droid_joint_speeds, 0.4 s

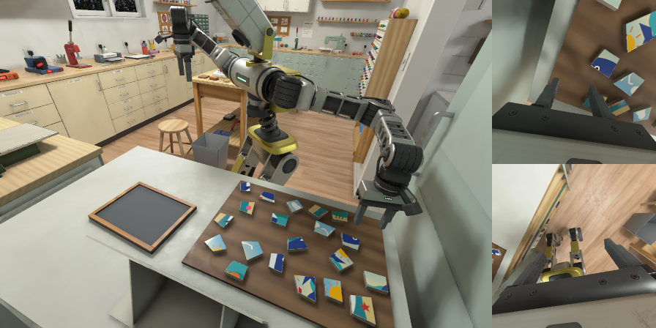R joints 136 49 -98 121 -51 98 -107, 298 -167 296, 0 0 -100, 0 -100 0, 110. L joints 100 145 -97 102 -98 91 10, 20 619 55, 0 0 -100, 79 -61 0, 55. Torso joints 400. Base. Camera 533 826 510, -40 -73 -55, -89 46 4

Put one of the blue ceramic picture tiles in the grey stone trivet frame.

[0.00, 0.00, 0.00, 0.00, 0.00, 0.00, 0.00, 0.00, -0.01, 0.02, 0.00, 0.09, 0.01, 0.00, 0.03, 0.50, 0.000, 0.000, 0.000, 0.000]
